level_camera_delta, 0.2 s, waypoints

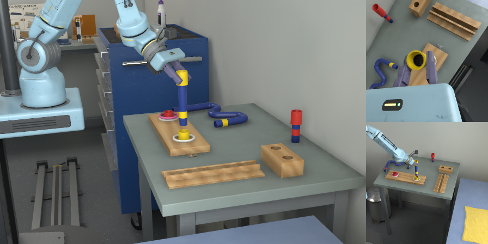R -19 268 1215, 62 65 -44, -58 -1 -82, 30. Base. Camera 461, -1 30 95, 100 3 0

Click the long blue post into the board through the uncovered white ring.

R501511500500500500491 B500500500
